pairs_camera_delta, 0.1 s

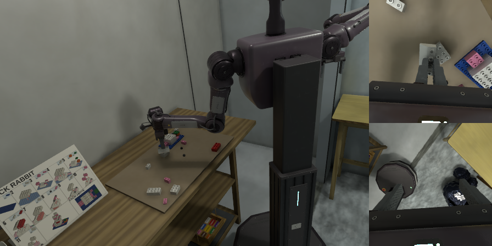R 844 -286 1497, 15 88 46, 98 -20 6, 110. L -123 131 1481, 15 88 46, -9 -45 89, 9. Base. Camera 864, -15 -88 -46

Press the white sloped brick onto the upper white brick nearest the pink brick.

R: position x=+0 y=+0 z=+0 rotation rx=+0.0 ry=+0.0 rz=+0.0 | L: position x=+4 y=-29 z=+37 rotation rx=+2.1 ry=+10.1 rz=+5.0 grip=-9 | base forward=+0 left=+0 turn_left=+0.0
